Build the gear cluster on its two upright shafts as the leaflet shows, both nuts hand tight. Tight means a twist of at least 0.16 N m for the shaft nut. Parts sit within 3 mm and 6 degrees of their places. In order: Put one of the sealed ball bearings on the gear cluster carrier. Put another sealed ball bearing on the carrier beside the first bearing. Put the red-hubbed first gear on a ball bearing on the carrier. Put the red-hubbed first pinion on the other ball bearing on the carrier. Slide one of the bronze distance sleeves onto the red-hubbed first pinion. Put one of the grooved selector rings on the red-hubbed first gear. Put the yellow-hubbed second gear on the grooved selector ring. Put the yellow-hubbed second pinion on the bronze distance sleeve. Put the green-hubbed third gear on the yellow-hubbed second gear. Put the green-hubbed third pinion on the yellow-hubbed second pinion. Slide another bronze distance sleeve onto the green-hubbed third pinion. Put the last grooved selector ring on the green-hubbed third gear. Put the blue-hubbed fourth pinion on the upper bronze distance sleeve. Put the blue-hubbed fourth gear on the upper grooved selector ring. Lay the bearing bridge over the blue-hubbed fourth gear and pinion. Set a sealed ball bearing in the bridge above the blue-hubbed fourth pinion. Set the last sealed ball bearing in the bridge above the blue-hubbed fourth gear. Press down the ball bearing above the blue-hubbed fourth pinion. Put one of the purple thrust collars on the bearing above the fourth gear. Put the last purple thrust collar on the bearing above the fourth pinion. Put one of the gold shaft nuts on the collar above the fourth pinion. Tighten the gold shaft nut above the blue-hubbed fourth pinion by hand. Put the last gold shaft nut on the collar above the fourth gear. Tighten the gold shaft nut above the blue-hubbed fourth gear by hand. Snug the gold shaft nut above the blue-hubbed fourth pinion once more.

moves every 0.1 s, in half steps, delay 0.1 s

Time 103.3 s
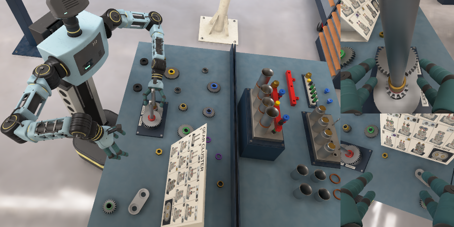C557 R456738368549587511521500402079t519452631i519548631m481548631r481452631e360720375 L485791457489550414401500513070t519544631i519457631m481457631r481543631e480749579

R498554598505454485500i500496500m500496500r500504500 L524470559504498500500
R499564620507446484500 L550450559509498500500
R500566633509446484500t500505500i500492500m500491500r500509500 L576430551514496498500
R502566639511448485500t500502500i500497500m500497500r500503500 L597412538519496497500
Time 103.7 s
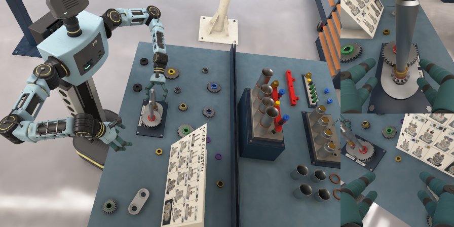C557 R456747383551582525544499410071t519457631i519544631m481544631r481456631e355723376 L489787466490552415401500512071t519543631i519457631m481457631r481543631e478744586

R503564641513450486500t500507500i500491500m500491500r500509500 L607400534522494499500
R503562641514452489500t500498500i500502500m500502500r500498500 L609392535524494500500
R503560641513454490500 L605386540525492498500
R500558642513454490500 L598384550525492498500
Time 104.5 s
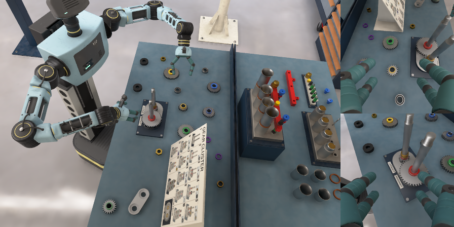C557 R458769433536570562586500449068t519458631i519542631m481541631r481459631e365733375 L524751483498574433400500504071t519543631i519457631m481457631r481543631e484731582

R502556643513458495500 L514434618530490500500
R502554643513456495500 L497458601526492501500
R502554643515456496500e605560544 L491476575517496501500
R502554643515456496500e606560558 L491488540511498500500
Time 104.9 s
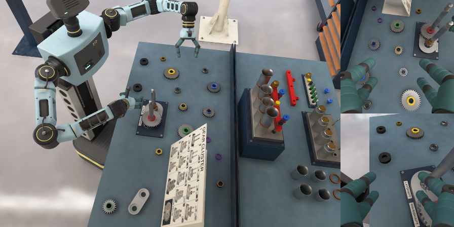C557 R459779458520563575596500473068t519458631i519542631m481541631r481459631e381742378 L529739503501584446400500498071t519543631i519457631m481457631r481543631e483724585

R503554641517454497500e605560570 L495496517
R501554636516454498500
R501552627515454500500
R499540600513464499500
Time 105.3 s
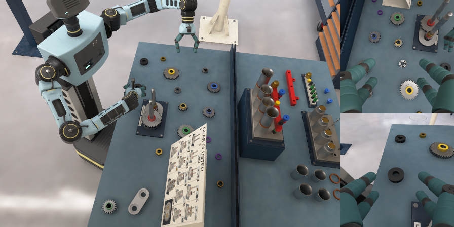C557 R459788483499555583600501501068t519458631i519542631m481541631r481459631e400753390 L528738508502587450400500497071t519543631i519457631m481457631r481543631e481723587

R499528572509474500500
R496514538504486500500
hold
hold
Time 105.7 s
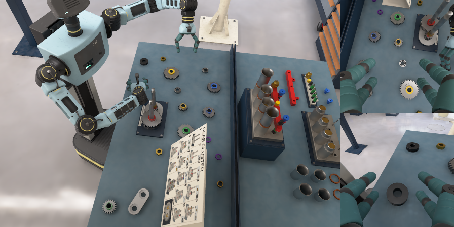C557 R460794497482550585598500520068t519458631i519542631m481541631r481459631e410759402 L528738508501587450400500497071t519543631i519457631m481457631r481543631e481723587

hold
hold
hold
hold
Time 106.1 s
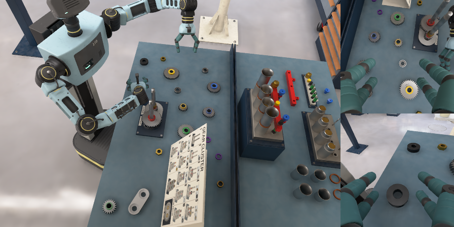C557 R459794498482550585598500520068t519458631i519542631m481541631r481459631e410759403 L528738508501587450400500497071t519543631i519457631m481457631r481543631e481723587

L496498498
R499500497 L495498496
hold
hold
hold
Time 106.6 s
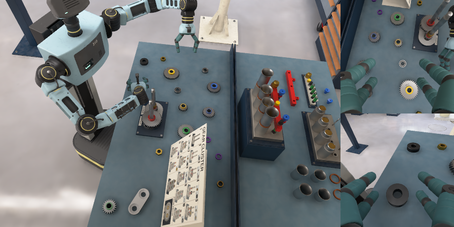C557 R460794498482550585598500520068t519458631i519542631m481541631r481459631e410759403 L528738508501587450400500497071t519543631i519457631m481457631r481543631e481723587

R497506503
R494518508
R494536515
R491550520
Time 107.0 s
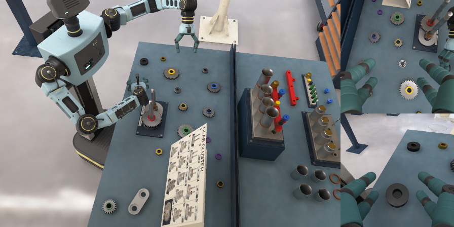C557 R459796498482550585598500520068t519458631i519542631m481541631r481459631e410760403 L528738508501587450400500497071t519543631i519457631m481457631r481543631e481723587

R491552520
R492546518t500506500i500495500m500494500r500506500
R494532513t500512500i500489500m500488500r500512500
R494520508t500512500i500489500
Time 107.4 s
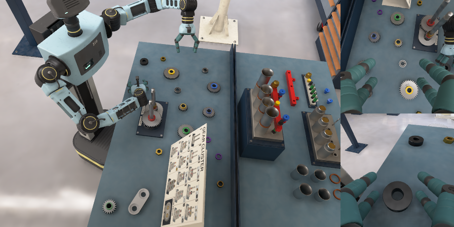C557 R459805502482550585598500521063t519461631i519540631m481539631r481461631e410764407 L528738508501587450400500497071t519543631i519457631m481457631r481543631e482723587

Rt500512500i500488500m500488500r500512500
Rt500501499i500499499m500498499r500502499
Rt500501499i500496499m500493499r500506499
Rt500504498i500492497m500487497r500513497 L496498500
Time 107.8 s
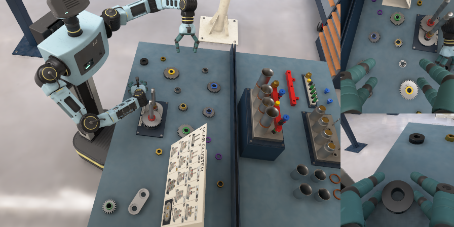C557 R458807503482550585598500520042t519471631i519530631m481534632r481467631e410765408 L528738508501587450400500497071t519543631i519457631m481457631r481543631e481723587

Rt500508498i500486497m500481496r500518496
R498500499
hold
Ri500498499
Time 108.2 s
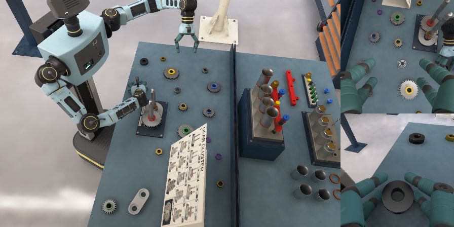C557 R458807503482550585598500520023t519478629i519518628m481533631r481469631e410765408 L528738508501587450400500497071t519543631i519457631m481457631r481543631e481723587

hold
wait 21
R496486498
R497468497500502500500e506482487
R501432492500506500500
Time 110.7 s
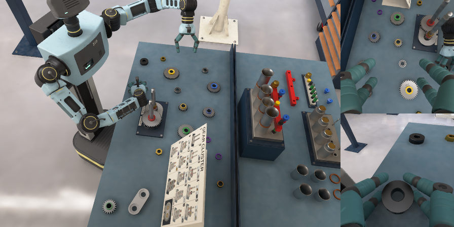C557 R458806503482550585598500520022t519479629i519517628m481533631r481469631e410765408 L528738508501587450400500497071t519543631i519457631m481457631r481543631e481723587

R504402482500512500500
R509372469500516500500
R512358459501522498500e491438441
R517352446501526498500e485432439
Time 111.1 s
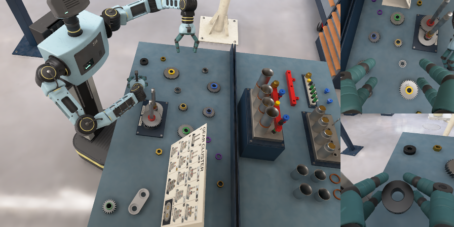C557 R460788499489550586599500512022t519479629i519517628m481533631r481469631e409759401 L528738508501587450400500497071t519543631i519457631m481457631r481543631e481723587

R522356435502528501500e478434442
R527364420502530501500e470436445
R532376407502534501500e462438448
R539392393502536501500
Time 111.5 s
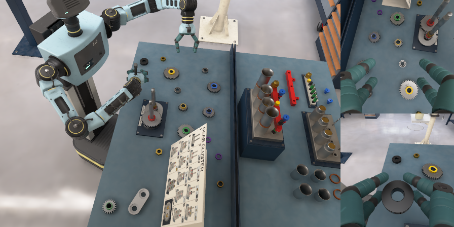C557 R465764487505550586600500494022t519479629i519517628m481533631r481469631e405746391 L528738508501587450400500497071t519543631i519457631m481457631r481543631e481723587

R544410382502540501500
R549434369500544500500
R551456361500548500500
R552482359500550500500
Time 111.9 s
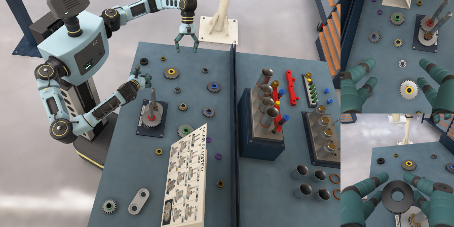C557 R473749466527550582595500469022t519479629i519517628m481533631r481469631e396738382 L528738508501587450400500497071t519543631i519457631m481457631r481543631e481723587

R548504366500550500500e440488478
R539516393501542498500e456490485
R527518424500532500500e467494490
R514512458498520499500
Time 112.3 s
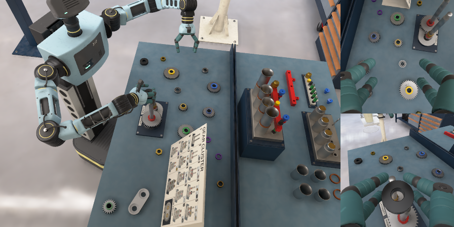C557 R482749444548550572583500444022t519479629i519517628m481533631r481469631e385735378 L528738507501587450400500497071t519543631i519457631m481457631r481543631e481723587

hold
hold
R498500499500500500500
hold
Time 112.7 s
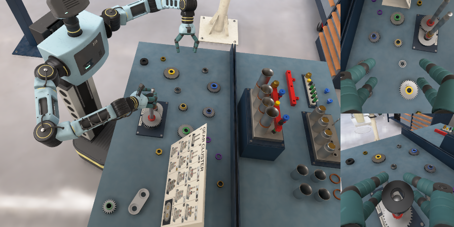C557 R484750440553550569579500439022t519479629i519517628m481533631r481469631e383735377 L528738508501587450400500497071t519543631i519457631m481457631r481543631e481723587

hold
R496498500
hold
hold
hold
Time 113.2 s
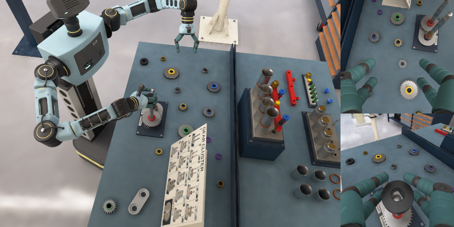C557 R483750440552550569580500439022t519479629i519517628m481533631r481469631e383735377 L528738508501587450400500497071t519543631i519457631m481457631r481543631e481723587

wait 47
R497502501
R499510502
R499522502
R499532502
R497540501
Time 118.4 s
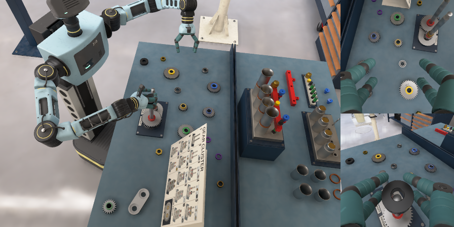C557 R484752441552550569580500440022t519479629i519517628m481533631r481469631e383736377 L528738508501587450400500497071t519543631i519457631m481457631r481543631e481723587

R497546501
R496558500
R496568500
R498586499
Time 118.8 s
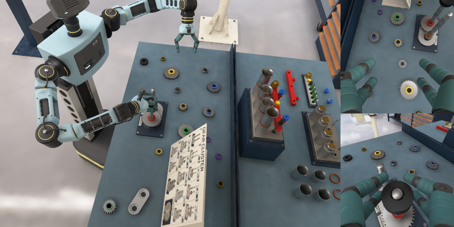C557 R484761441552550569580500440022t519479629i519517628m481532631r481468631e382739378 L528738508501587450400500497071t519543631i519457631m481457631r481543631e481723587

R498598499
R498604499e499540513
R497600501e501536513
R497584501e501530512
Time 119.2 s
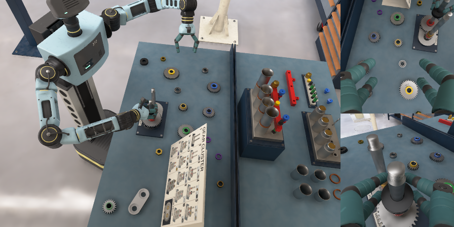C557 R484777441552550569580500440022t519479629i519517628m481532631r481468631e382746380 L528738508501587450400500497071t519543631i519457631m481457631r481543631e481723587

R498564499
R498540499
R497522501r500517496
Rt500492502i500509503m500492499r500508499
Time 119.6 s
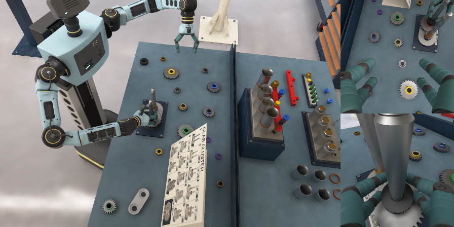C557 R484790441552550569580500440022t519479629i519517628m481532631r481468631e382751382 L528738508501587450400500497071t519543631i519457631m481457631r481543631e481723587

Rt500477504i500526505m500510502r500490502
Rt500469502i500536503m500522500r500478500
Rt500474500i500530500m500524499r500476499
Rr500483499
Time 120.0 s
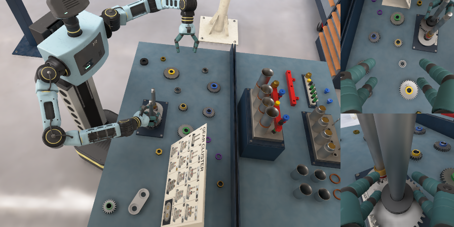C557 R484791441552550569580500440063t519458632i519538632m481540633r481460633e382751382 L528738508501587450400500497071t519543631i519457631m481457631r481543631e481723587

Ri500508499m500508499r500492499
R496498498m500502500r500498500
hold
Ri500501500
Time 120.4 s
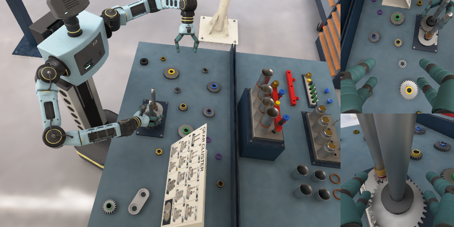C557 R484791441552550569580500440095t519444631i519555631m481556631r481444631e382751382 L528738508501587450400500497071t519543631i519457631m481457631r481543631e481723587

hold
hold
R492498492 L496512505504508500500
R486494483 L493530510509518500500t500505500i500494500m500495500r500505500
R472486466 L487560520516534498500t500517500i500482500m500483500r500517500
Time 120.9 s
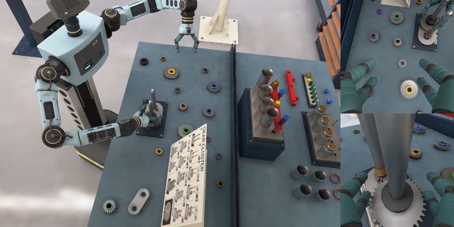C557 R483791440552550569580500439096t519444631i519556631m481556631r481444631e382751382 L528739508500587452400500500071t519544631i519457631m481456631r481544631e481723587

R459474449499498502500 L480586530523548497500t500518500i500481500m500481500r500519500
R446456435496496505500 L472606542527558494500t500513500
R437438424490492507500t500505500i500495500m500495500r500504500 L466616548529562493500t500506500
R433420420487488510500 L462618551528562491500
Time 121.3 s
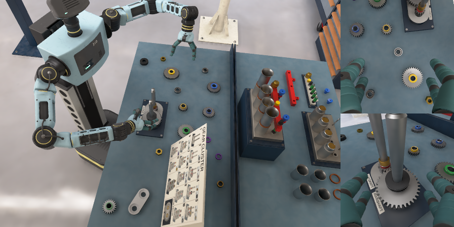C557 R476786431551552569580500440096t519444631i519556631m481556631r481444631e374748379 L524755514490593465404501529108t519562631i519438631m481438631r481562631e481726587

R431408419484486511500i500495500 L459618554527562488500i500499500m500499500
R431398419482484512500t500504500i500495500m500496500r500504500 L459616554524562485500
R430394421481484513500m500496500r500504500 L457614553523564482500
R429392423479484513500t500500499i500499500m500499500r500500499e475446493 L458610549522564479500
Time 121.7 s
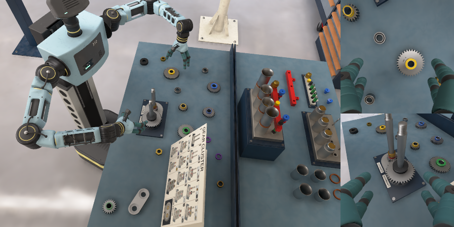C557 R464770416542562566584499446084t519450631i519550631m481550631r481449631e365738376 L517776524489598485422501563111t519564631i519436631m481436631r481563631e477729592

R430392425479482513500t500505500i500491500m500491500r500508500e483448495 L461602544520560478500
R430392425476482514500t500501500i500499500m500499500r500502500 L468580534514548482500
R428396425474480515500 L477556523510534487500
R427404424471478516500 L488528512506520492500
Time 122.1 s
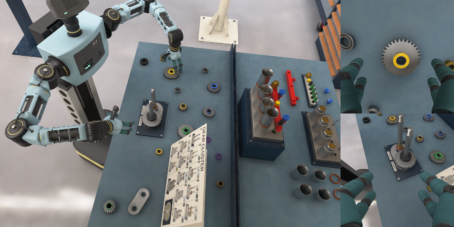C557 R451752403531573561589499455076t519453631i519546631m481546631r481453631e360729375 L512793531498600498448500586111t519564631i519436631m481436631r481563631e472729596

R428420426469478515500
R441442441473482512500
R457464459481486509500
R475482478489492506500
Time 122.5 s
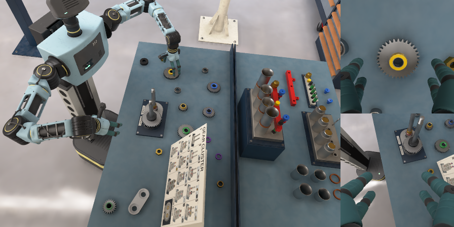C557 R439739390519584550594499466079t519452631i519548631m481548631r481452631e360724375 L511796532500600500454500589111t519564631i519436631m481436631r481563631e471729597

R489492491
hold
hold
hold
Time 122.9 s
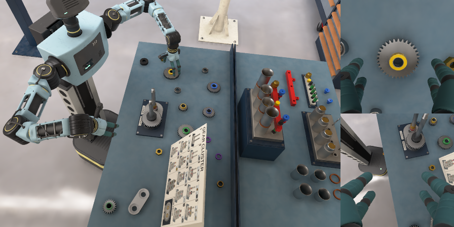C557 R437738388516586548595500468079t519452631i519548631m481548631r481452631e360723375 L511796532500600500454500589111t519564631i519436631m481436631r481563631e471729597

L497500501
hold
hold
L499500502
hold
L499500502
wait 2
L497510501
L497524501
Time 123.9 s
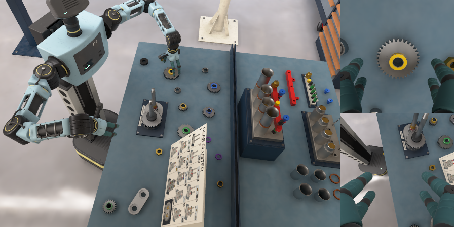C557 R437738388516586548595500468079t519452631i519548631m481548631r481452631e361723375 L511796533500600500454500589111t519564631i519436631m481436631r481563631e471729597

L497546503
L497562503
L498562504
L498552504t500495500i500506500m500505500r500495500
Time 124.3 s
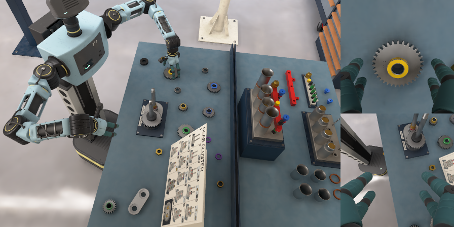C557 R437738388516586548595500468079t519452631i519548631m481548631r481452631e361723375 L511805533500600500454500589111t519564631i519436631m481436631r481563631e472731597

L497536501500500500500
R497500503 L497522501t500496500i500505500m500505500r500495500
L497510501t500496500i500505500m500504500r500495500
Lt500496500i500505500m500505500r500495500
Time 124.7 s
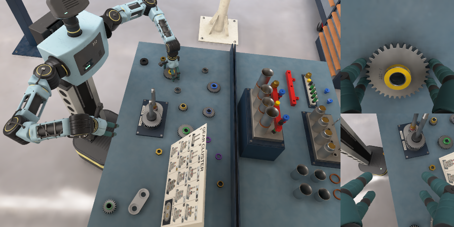C557 R437738388516586548595500468079t519452631i519548631m481548631r481452631e361723375 L511811533500600500454500589101t519559631i519442631m481441631r481559631e473733595

R499498502 Lt500495500i500506500m500505500r500494500
Lt500495500i500506500m500506500r500499500
Lt500494500i500507500m500506500
Lt500494501i500508501m500502501
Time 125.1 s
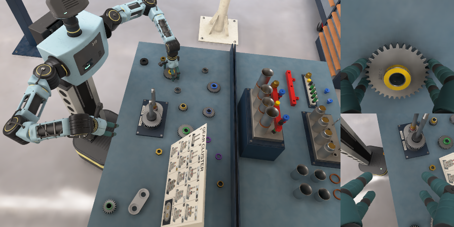C557 R437738388516586548595500468079t519452631i519548631m481548631r481452631e361723375 L511811533500600500454500589095t519556630i519445630m481444630r481557630e473733595

Lt500493501i500508501
Li500510502m500510502r500491502
Lt500483501i500525501m500526501r500475502
Lt500474500i500539498m500541498r500461499
Lt500471499i500544495m500545496r500456497
L497502501r500457497
L497492501
L496476498t500473500
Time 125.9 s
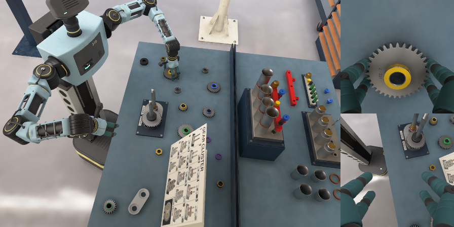C557 R437738388516586548595500468079t519452631i519548631m481548631r481452631e361723375 L511811533500600500453500589088t519552630i519448631m481446631r481554631e473733596

L494440489499498502500
L491402476e504478500
L486366459500496500500e512480492
L480352445500494500500e525484478
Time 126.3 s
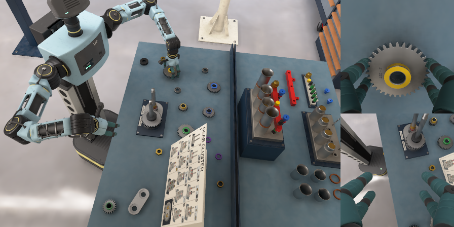C557 R438738389516586548595501468079t519452631i519548631m481548631r481452631e361723375 L510803531499600500453500588087t520552631i519448631m481447631r481553631e473731596

L479352429500494500500m500541496r500461497e539492461
L475362419500494500500e552494442
L472372405500494500500e563496423
L466382393500494500500e568492405
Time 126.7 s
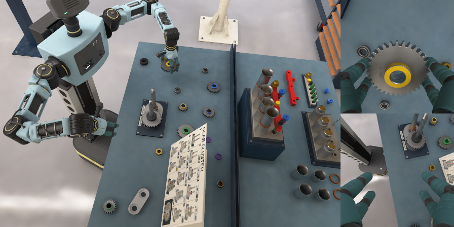C557 R437737389516586548595500468079t519452631i519548631m481548631r481452631e361723375 L507779520500600500450500586087t522552631i519449631m481448631r481551632e478729591

L462394383500494500500
L457408374500494500500t497473499i501542494m501541495r501462496e563466377
L457422365500494500500i501542494m501541495r501462496e549440371
L457436361500494500500i501542494m501541495r501462496e535426371
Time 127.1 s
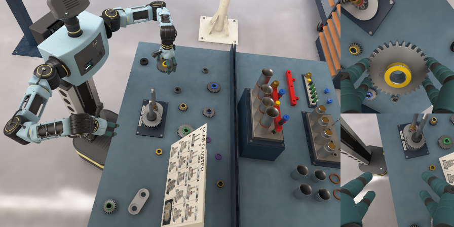C557 R438738389516586548595500468079t519452631i519548631m481548631r481452631e361723375 L501760500499600500446499584087t522552631i519449631m481448631r481551632e490727572

L456450358498492499500i502542495m502541496r502462497e522440366
L453466354498492499500i502542495m502541496r502462497e509460360
L451480354496492498500t496472499i502542494m502541495r502462496e498478352
L454490353496492498500i502542494m502541495r502462496e483480355
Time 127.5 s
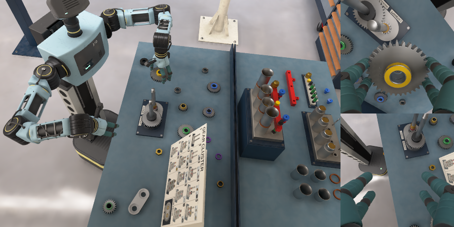C557 R437738388516586548595500468079t519452631i519548631m481548631r481452631e360723375 L493752475499600501442498582087t522552631i519449631m481448631r481551632e494716548

L455502355496492498500i502542494m502541495r502462496e471488358
L457510365496492498500i502542494m502541495r502462496e462492374
L465514397496494498500i502542494m502541495r503462496
L476512430496496498500i503542494m503541495r503462496
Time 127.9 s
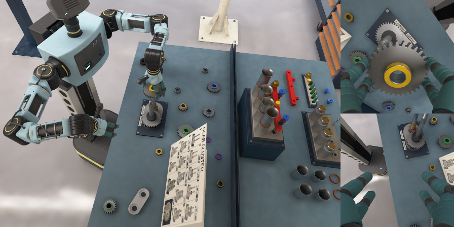C557 R437738388516586548595500468079t519452631i519548631m481548631r481452631e360723375 L486752448499600502438498579087t521552631i519449631m481448631r481551632e490714523

L487506466i503542494m503541495r503462496
Li503542494m503541495r503462496
Li503542494m503541495r503462496
Li503542494m503541495r503462496
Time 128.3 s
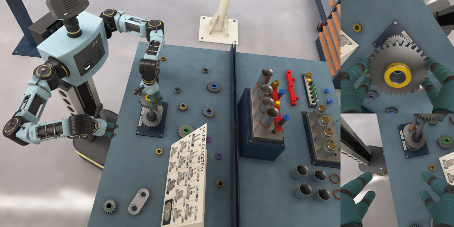C557 R437738388516586548595500468079t519452631i519548631m481548631r481452631e360723375 L482755439499600501437499577087t521552631i519449631m481448631r481551632e486714514

Li503542494m503541495r503462496
Li503542494m504541495r504462496
Li504542494m504541495r504463496
L500492504i504542494m504541495r504463496
